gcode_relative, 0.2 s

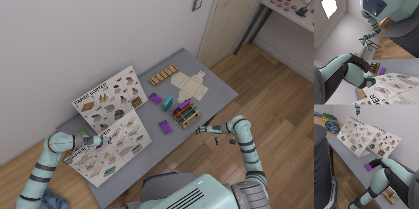R 310 -239 192, -31 25 -92, 64 77 0, 81, tips 12 -22 97, 18 100 97, 4 101 99. L 352 281 314, 19 -32 -93, 6 95 -32, 26, tips 13 -20 104, 20 -58 106, 6 -59 105. Base. Camera 109 78 1107, 44 -8 -89, -18 -98 1

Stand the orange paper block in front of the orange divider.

T2 G91 G1 X5.8 Y23.6 Z-0.5 A-1.4 B3.9 C6.8 S26.2
